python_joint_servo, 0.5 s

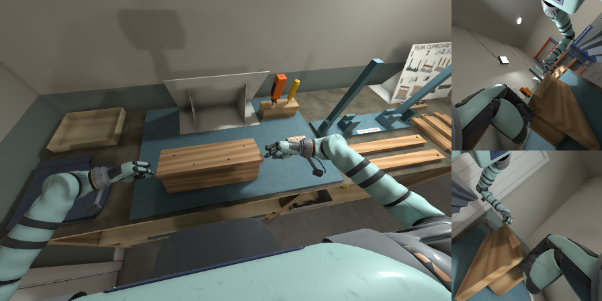R joints -1 57 -10 112 142 -58 -64, 360 -216 132, 20 61 -77, 24 73 64, 0, tips 18 37 68, 15 40 104, 5 37 62. L joints 0 50 -9 115 133 -59 -56, 361 189 132, 20 -61 -77, -24 73 -64, 0, tips 18 -37 68, 15 -40 104, 5 -36 63. Torso joints 300. Base. Head -10 52. Camera 100 -13 597, 55 -11 -83, -17 -98 1
right.servo_j([-0.022, 0.990, -0.174, 1.955, 2.487, -1.016, -1.114])
right.gripper.move(0.000)
right.move_thumb(0.018, 0.037, 0.068)
right.move_index(0.015, 0.040, 0.104)
right.move_middle(0.005, 0.037, 0.062)
left.servo_j([-0.006, 0.875, -0.156, 2.001, 2.319, -1.036, -0.981])
left.gripper.move(0.000)
left.move_thumb(0.018, -0.037, 0.068)
left.move_index(0.015, -0.040, 0.104)
left.move_middle(0.005, -0.036, 0.063)
torso.move(0.300)
base.move(0.000, 0.000, 0.000)
head.move(-0.176, 0.908)

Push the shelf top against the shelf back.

right.servo_j([-0.007, 0.984, -0.201, 1.985, 2.438, -0.974, -1.089])
right.move_index(0.014, 0.041, 0.105)
left.servo_j([0.007, 0.863, -0.186, 2.028, 2.262, -0.997, -0.955])
head.move(-0.173, 0.907)
